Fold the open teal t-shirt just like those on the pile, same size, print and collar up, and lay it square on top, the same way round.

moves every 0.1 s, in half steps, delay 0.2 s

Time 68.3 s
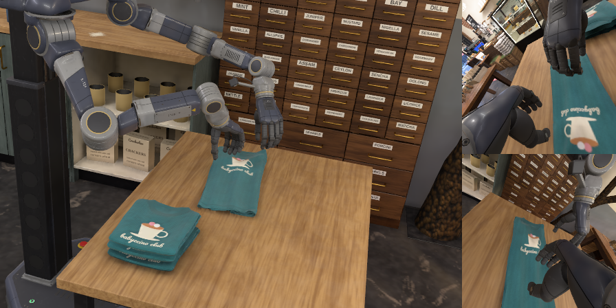C527 R508686614498600500553501585045t515517624i521577625m504577625r487578622l472580609e428650560 L540686640498600500472499596046t515484624i521423625m504422625r488423621l472421610e484631722

R491500533501476497500 L491500479499524498500e508494466
R492502532501478497500 L492500481499522498500e507496467
R494502531500480500500 L492500481497520499500e506498465
R494500528500482500500 L493500483497518499500
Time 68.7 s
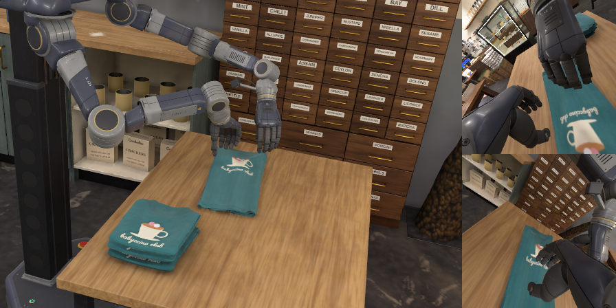C527 R506686622499600500535500593045t515517624i521577625m504577625r487578622l472580609e432649563 L539687634499600500492500600046t515484624i521423625m504422625r488423621l472421610e486630715

R496500527502484499500 L493500486500516500500
R497502524502484499500 L491502487500514500500
R496502519502486499500 L494500487499514498500
R497500517500490500500 L494500492499512498500
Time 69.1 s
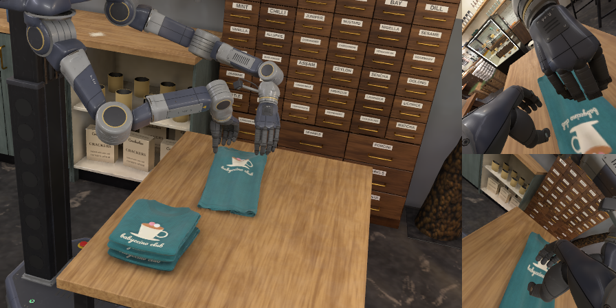C527 R506687628500600501522499598045t515517624i521577625m504577625r487578622l472580609e436648566 L538687630499600499506501600046t515484624i521423625m504422625r488423621l472421610e487630709

L497498495
hold
hold
hold
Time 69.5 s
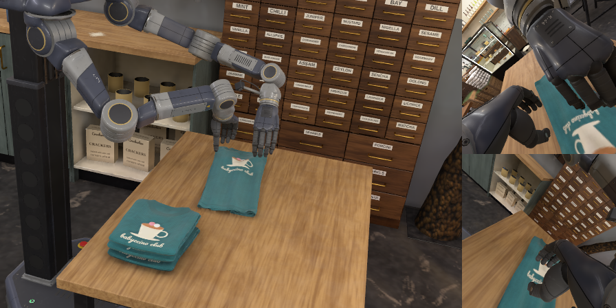C527 R505687632500600501514499599045t515517624i521577625m504577625r487578622l472580609e438647569 L537688628500600498514502599046t515484624i521423625m504422625r488423621l472421610e487630705

R497504502 L497504502
R497518502e503512498 L497516502e500514493
R498534501e503528498 L496532501e500530493
R499544498e501540502 L497544499e501540490
R499544498e501542504 L498546501e501542490
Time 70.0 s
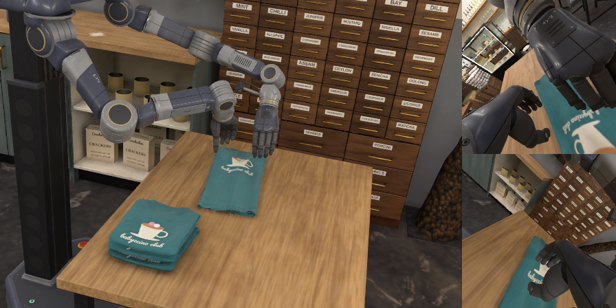C527 R505689632500600501514499599045t515517624i521577625m504577625r487578622l472580609e438648568 L537689628500600498514502599046t515484624i521423625m504422625r488423621l472421610e487631705

R497538499e501540502 L498540501e500540493
R497534502e503536501 L497532502500500500500e501536494
R498524501e506532498 L496522501e502530496
hold
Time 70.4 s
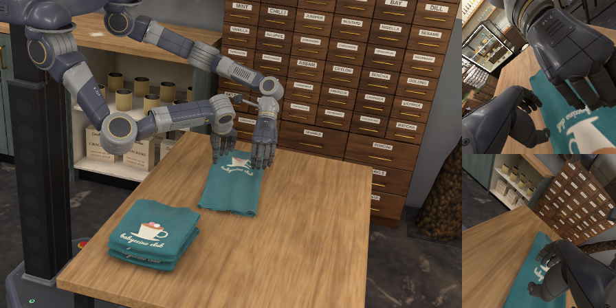C527 R505699632500600501514499599045t515517624i521577625m504577625r487578622l472580609e438658569 L537699628500600498514502599046t515484624i521423625m504422625r488423621l472421610e487640705

hold
hold
hold
hold
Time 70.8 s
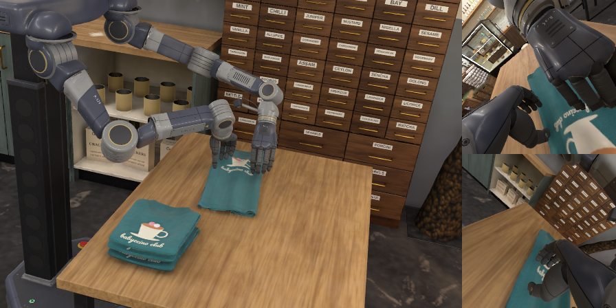C527 R506702632500600501514499599045t515517624i521577625m504577625r487578622l472580609e439662568 L537702628500600498514502599046t515484624i521423625m504422625r488423621l472421610e487644705

R498504501 L498504501
R497508502 L498508501
R496514501 L498512501
R497516499501498497500 L498516501
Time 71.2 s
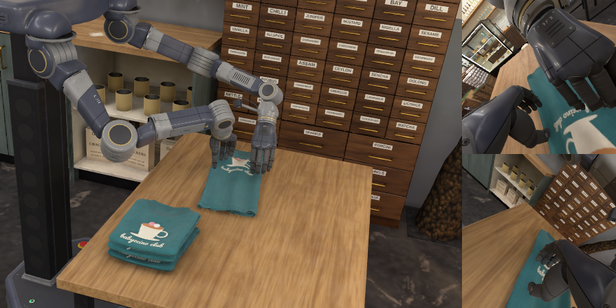C527 R505703632500600501514499599045t515517624i521577625m504577625r487578622l472580609e439662568 L537703628500600498514502599046t515484624i521423625m504422625r488423621l472421610e487644705

R497518499 L499518498
R497520502500500500500 L499518498
R497520502 L497518499
R497516502 L498516501
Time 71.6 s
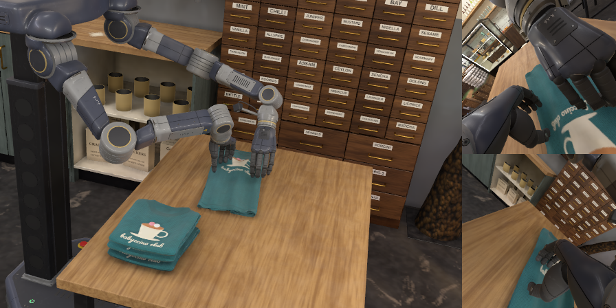C527 R505706632501600501513498599045t515517624i521577625m504577625r487578622l472580609e437663569 L537706628500600498514502599046t515484624i521423625m504422625r488423621l472421610e486646703

R497512502 L498514501
R497510499 L497510499
R497506499
hold
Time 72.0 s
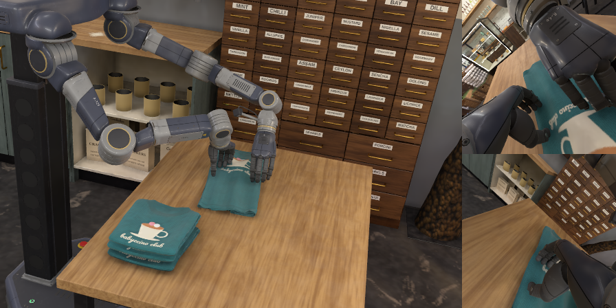C527 R505710632500600501514499599045t515517624i521577625m504577625r487578622l472580609e437665570 L538710628500600498514502599046t515484624i521423625m504423625r488423621l472421610e486647702

hold
hold
R498504501 L498500501
R498508501 L497502499
R497508499 L497502499
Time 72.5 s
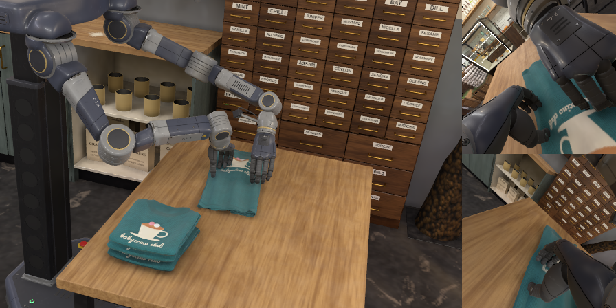C527 R505711632500600501514499599045t515517624i521577625m504577625r487578622l472580609e437665570 L538711628500600498514502599046t515484624i521423625m504423625r488423621l472421610e486648701

R497508499
R499512498 L497502502
R499512498 L498504501
Rt500500501i500501500 L498504501t501500501
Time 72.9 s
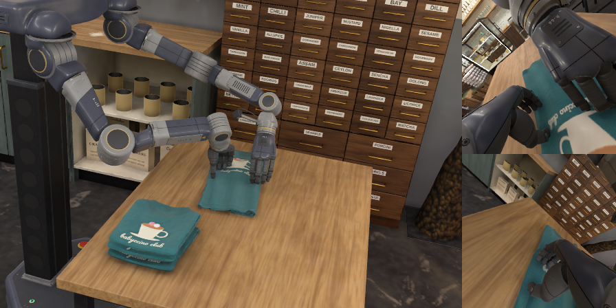C527 R505712632501600502514498599045t515516624i521577625m504577625r487578622l472580609e436666570 L538711628500600498514502599046t515484624i521423625m504423625r488423621l472421610e485648701

Li501500500
Rm500501501 L498504501501498502500
R497510499 L498506501
L498506501500500500500
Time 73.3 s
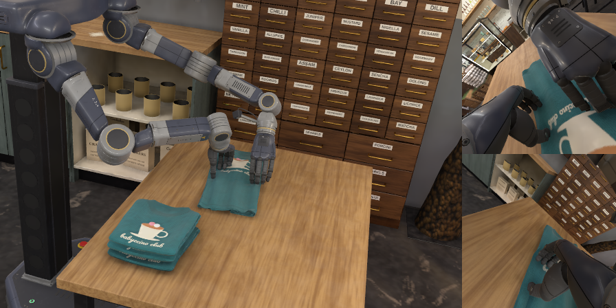C527 R505712632501600502514498599045t515516625i521577625m504577625r487578622l472580609e436666571 L538712628500600498514502599046t514484625i521423625m504423625r488423621l472421610e485648700

R499510498t501500500m500501501
hold
Rt500501500r500498500l500498500 Lt501498500r500503500l500502500
Rt500505499i500498499m500499500r500494500l500494500 Lt501494499i499503500m500502500r500506500l500506500
Rt501510499i500495500m500498500 L497504502t501489498i499505499m500503499
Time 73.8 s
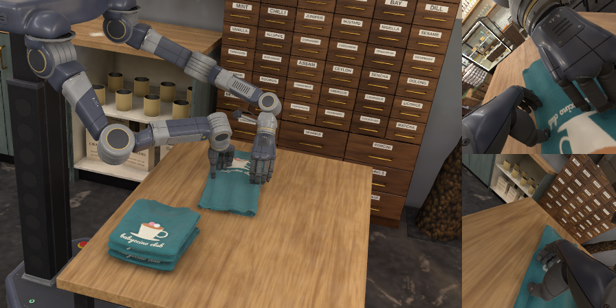C527 R505712632501600502514498599045t515516625i521577625m504577625r487578622l472580609e437666571 L538712628500600498514502599046t515484625i521423625m504423625r488423621l472421610e485648700

R497508499t501513498i500494500m500497500
R497508499t501513498i500494500m500496500r500498500 L498504501t501492499i500504500m500503500r500502500l500502500
Rt501511498i500493499m500495500r500497500l501497500 Lt500496500r500502500l500502500
R496510498t500505499i500495499r500496500l501496500 Lt500496500i500504500m500503500r500503500l500503500
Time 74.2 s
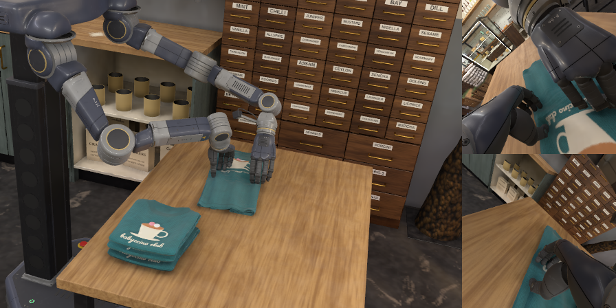C527 R505712633501600502514498599033t516526623i521573625m504575624r487572622l472574609e437666571 L538712628500600498514502599034t515475623i521427625m504425624r488428621l472427610e485648700

Rt500500501r500496500l500496500 Lr500503500l500503500
Rt499497501i500499500r500497500l500497500 L497506502t500499500m500502500r500503500l500503500
Rt499496501m500499501r500498500l500498500 Lr500503500
R498510497t499495501r500498500l500498500 Lt500501500l500502500
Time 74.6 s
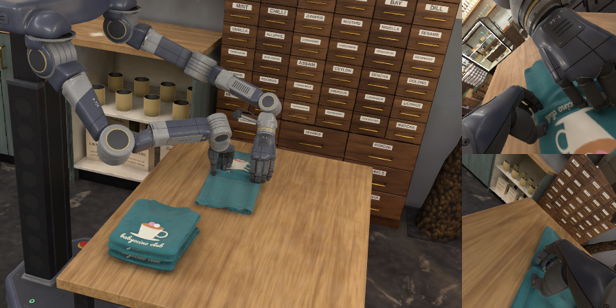C527 R505713633501600502514498599022t516532623i521568624m504571624r487568622l472570609e436666571 L538712628500600498514502599028t515472623i521430625m504428625r488432621l472430610e485648700

Ri500500501 L498506501t500502500
Rt500496501 Li500500501
Rt500495501i500502500m500500501r500501500l500501500 Lt500503501r500499500l500499500
Rt500495501m500499501r500503500l500503500 Lt500503501i500499500m500499500r500496500l501496499
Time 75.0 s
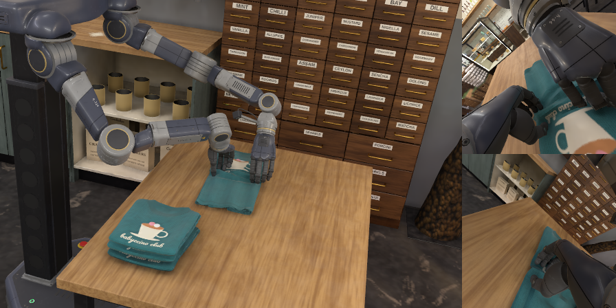C527 R505712633501600502514498599024t515530623i521568625m504571624r487566622l472568609e436666571 L538712628500600498514502599028t515473623i521431625m504429625r488434621l472432610e485648700

Rt500495501i500502500r500504500l500504500 Lt500498500i500501499m500501500r500501500l501501499
Rt500497501i500500501m500498501r500502500l500502500 Lt500494499i500503499m500502500
Rt500502500i500499500m500500501r500498500l500498500 Lt501489498i500506499m500504500
Rt501509498i500495499m500498500 Lt501486497i500508499m500504499
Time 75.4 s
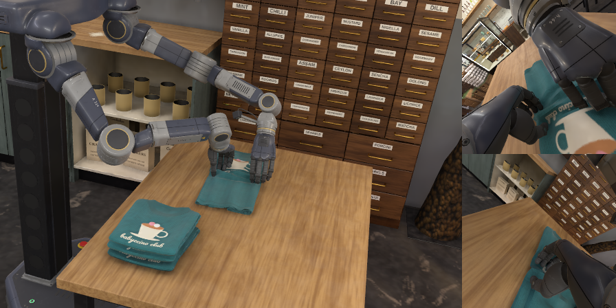C527 R505712633501600502514497599026t515528623i521569625m504571624r487569622l472571609e436666571 L538712628500600498514502599027t515473623i521431625m504429625r488433621l473431609e485648700

Rt501514496i500493498m500497499r500497500l500497500 Lt501490497r500501500l500501500
R498510497t501514496i500493498 Lt500495499m500503500r500502500l500503500
R498508497t501511497i500493499m500497500 Lt500501501i500502500r500503500
Rt500505499r500499500l500499500 Lt500503502i500501501m500501501
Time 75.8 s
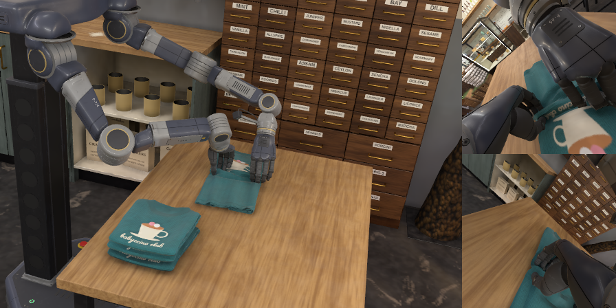C527 R505713633501600502514498599013t516538621i521564624m504568623r487566622l472568609e436666571 L538712627500600498514502599011t516461621i521437624m504434624r488435621l473433609e485648700

Rt500501500i500497500m500498501r500498500l500498500 Lt500504501r500502500l500502500
Rt500498501i500499500r500497500l500497500 L498506504t499504501r500502500
Rt499495502m500500501 Lt499504501m500501500r500502500l500502500
Rt499494503i500501501 Li500499500
Rt499494503i500502501m500501502r500499500l501499500 Lt500503501
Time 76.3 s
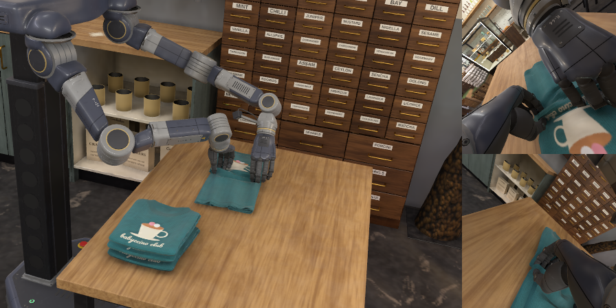C527 R505713633501600502514498599006t516542620i521562624m504566623r487564622l472566609e436666571 L538712627500600498514502599013t516464622i521437625m504435625r488439621l473437609e485648700

Rt500495502r500499500 Lt500503501
Rm500500501r500498500l500498500 Lt500504501
hold
Rt500497501m500500501
Rt500496501 Lm500499500
hold
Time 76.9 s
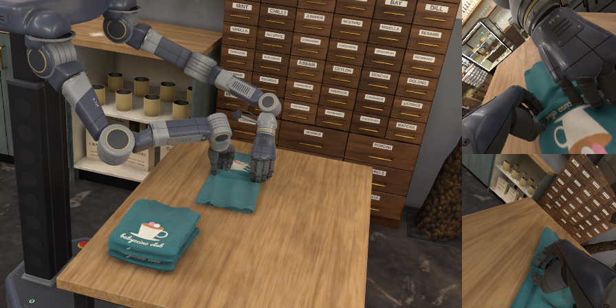C527 R505712633501600502514498599013t515536623i521562625m504565624r487561622l472562609e436666571 L538712627500600498514502599015t515466623i521437625m504435625r488440621l473438609e485648700

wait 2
Ri500502501
Rt500496501 Lt500502501
Rl500501500 Lt500498500i500502500m500502500
Ri500499500m500499501r500502500l500502500 Lt500493498i500504499
Rm500497501 Lt501487496i500508498m500504499
Lt502485495i500509498m500505499r500501500l500501501
Rt500501500m500501501r500498500l500498500 Lt501489496
Rt501508498i500497499m500501500r500497500 Lt501492497i500507498r500502500l500502500
Rt501513496i500494498m500499499l501497500 Lt501495499i500505499l500502500
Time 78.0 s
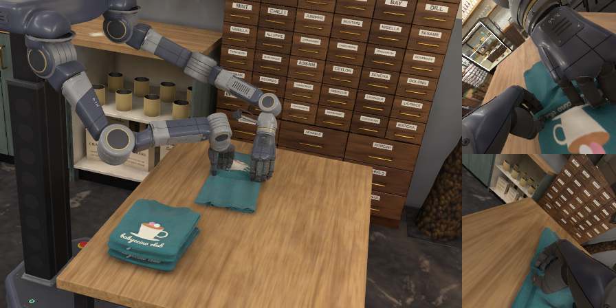C527 R505712633501600502514498599013t515534624i521561625m504564625r487562622l472564609e436666571 L538712628500600498514502599005t516459621i521440625m504438624r488440621l473438609e485648700

Rt501513496i500493498m500498500 Li500506498r500502500
Rt501514495i500492498m500497500 Lt501487496i499510497m500504499l500501500
Rt502512495i500492498m500497500 Lt501486494m500505498l500501500
Rt502512495i499491497m500497500r500499500l500499500 Lt501485494i499511496r500501500l500502500
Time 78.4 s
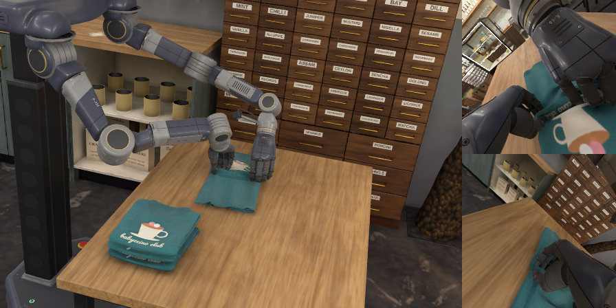C527 R505713633501600502514498599003t516542621i521559624m504563623r487559622l473561609e436666571 L538712627500600498514502599005t516459622i521440625m504439624r488442621l472440609e485648700

Rt502512495i499490497m500497500r500498500
Lr500501500
Rm500497500l500499500 Li500512496m501505499
Rt502513494i500489496m500497499r500499500
Rm500497499r500499500l500499500 Lt502485494r500501500
Rm500497499 Lm500506498l500501500
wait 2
Li499513496
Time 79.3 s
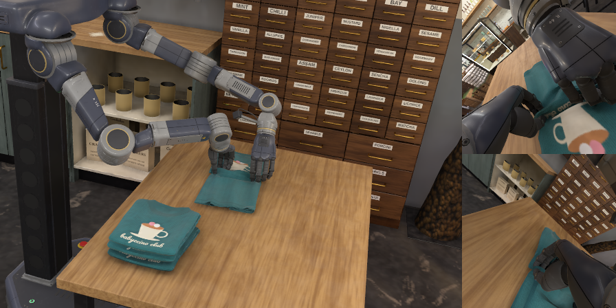C527 R505713633501600502514498599001t515544621i521559625m504560623r487557622l473559609e436666571 L538712627500600498514502599003t516458622i522440625m504440625r488445621l472443609e485648700

hold
Lr500501500
Lt501484494
Lt501484493
Lt501483493m500506498l500501500
hold
hold
Li499514495r500501500
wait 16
R496504498 L497502502503502501500
R496498498497502502500 L498496504
R498490497 L497490502503502501500
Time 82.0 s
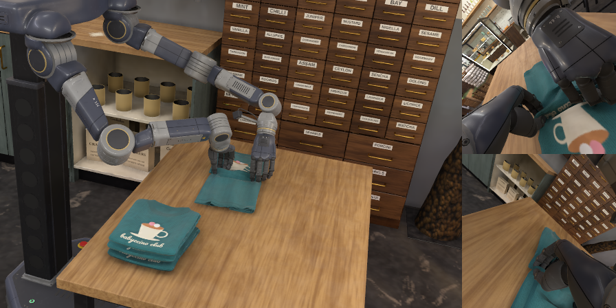C527 R505712633501600502514498599001t515544621i521559625m504560623r487557622l473559609e436666571 L538712627500600498514502599003t516459623i522440625m504441625r488447621l472444609e485648700

R497480499 L497480502
R497472499 L497472502m501506497
R496470501 L497470502
R497468502 L496468501
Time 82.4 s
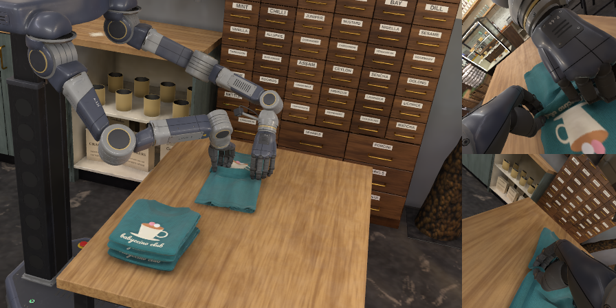C527 R505710632500600501515499599000t515544621i522559625m504560624r487557622l473559609e437665570 L538709628499600499515501599002t516458623i522441625m504441625r488447621l472444609e486647700

R498466501 L497466499m500506498
R498464501 L498464501
R498466501 L497462499
R498466501 L496464501l500501500
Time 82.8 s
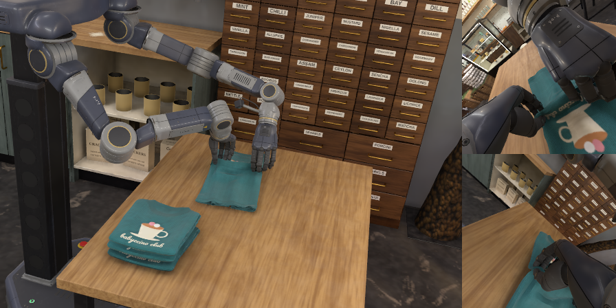C527 R505702632500600501515499599000t515544621i522559625m504560624r487557622l473559609e438663569 L538702628499600499515501599002t516458623i522441625m504441625r488447621l472444609e487644703

R498466501 L496466501
R496468501 L498468501
R496470501e509482492 L497470499e506480501
R498474501 L497474499
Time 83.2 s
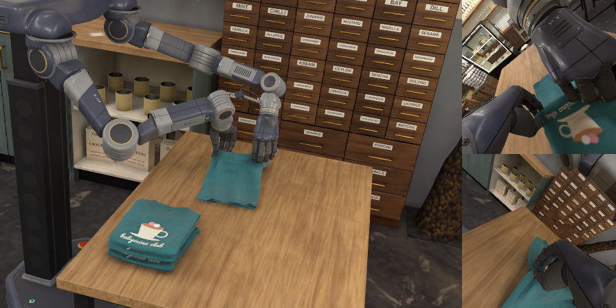C527 R505695632500600501515499599000t515544621i522559625m504560624r487557622l473559609e439661568 L538694628499600499515501599002t516458623i522441625m504442625r488447621l472445609e488642704

R498478501 L498476501
R498480501 L496480501
R497486499 L496486501
R497492499 L498492501
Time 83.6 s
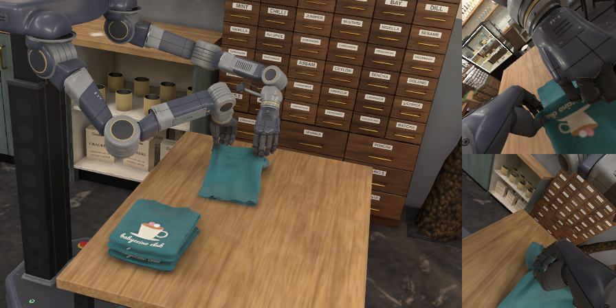C527 R505690632500600501515499599000t515544621i522559625m504560624r487557622l473559609e441658567 L538689628499600499515501599002t516458623i522441625m504442625r488447621l472445609e489638705

L498496501
hold
L496500501
hold
hold
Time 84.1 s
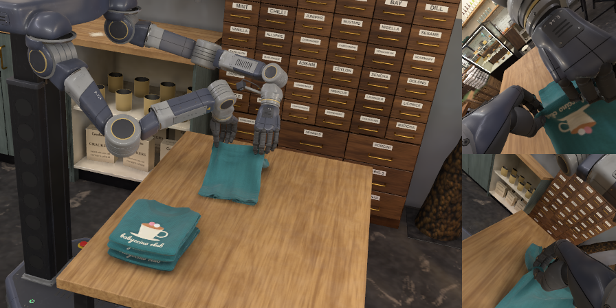C527 R505688632500600501515499599000t515544621i522559625m504560624r487557622l473559609e441657567 L538687628499600499515501599002t516458623i522441625m504442625r488447621l472445609e489637706

hold
L496500501
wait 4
R497496502 L498494501499500498500
R497492502502500499500r500499500 L498490501
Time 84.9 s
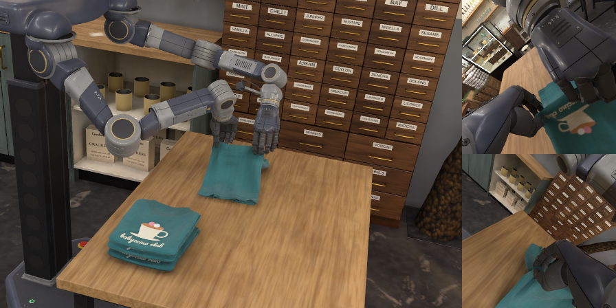C527 R505688632500600501515499599000t516544621i522559625m504560624r487557622l473559609e441657567 L537688628499600499515501599002t516458623i522441625m504442625r488447621l472445609e489638706

R498488501 L498488501499498498500
R497486499 L496486501
R498484501 L496484501
R498484501 L498482501
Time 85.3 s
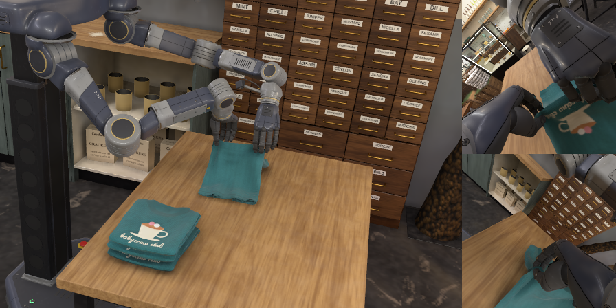C527 R505687633500600501515499599000t516544621i522559625m504560624r487556622l473559609e441657567 L537686628500600499514501599002t516458623i522441625m504442625r488447621l472445609e489637707

R497482499l500499500 L498482501
R497480499 L497480499
R497478499 L496478501
R497476502 L496476501
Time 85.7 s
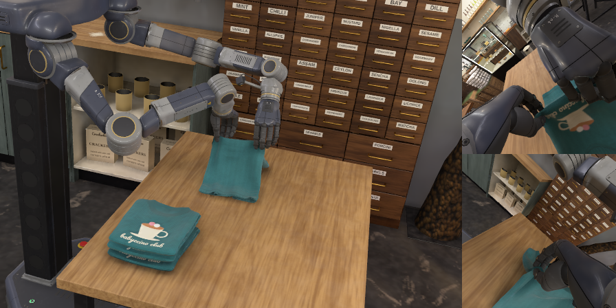C527 R505683633500600502515498599000t516544621i522559625m504560624r487556622l473558609e442655566 L538682628500600499514501599002t516458623i522441625m504442625r488447621l472445609e489636707

R497476502 L497474499
R498476501 L497474499
R497474499 L496474501
R497472499 L496472501
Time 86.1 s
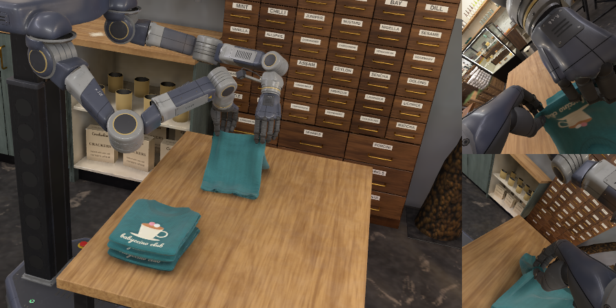C527 R505678633500600501515498599000t516544621i522559625m504560624r487556622l473558609e443653566 L537677628500600499514501599002t516458623i522441625m504442625r488447621l472445609e490634708

R497470499500502500500 L498470501500502500500
R497470499 L497470499e503476493
R496468501 L496468501
R497466502 L496466501
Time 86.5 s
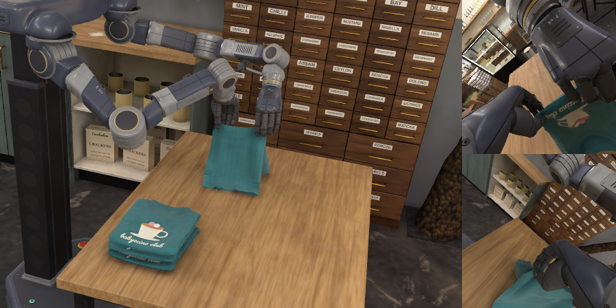C527 R505672633500600502515498599000t516544621i522559625m504560624r487556622l473558609e445650566 L537671628500600499515501599002t516458623i522441625m504442625r488447621l472445609e490631707

R495466503e509476496 L494464502
R494466502 L494466502
R493466500 L494466502
R492466503500502500500 L490466499500502500500
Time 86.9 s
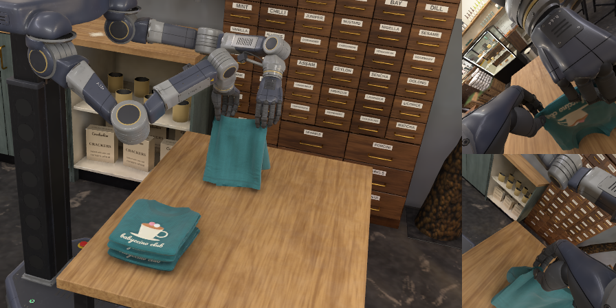C527 R504665633500600501516499599000t515544621i522559625m504560624r487556622l473558609e447646566 L537664628500600499515501599002t516458623i522441625m504442625r488447621l472445609e491627708

R491470504 L488470501
R488474503 L488472501500502500500
R483476504500502500500 L485476503500502500500
R482478505 L479478504500502500500
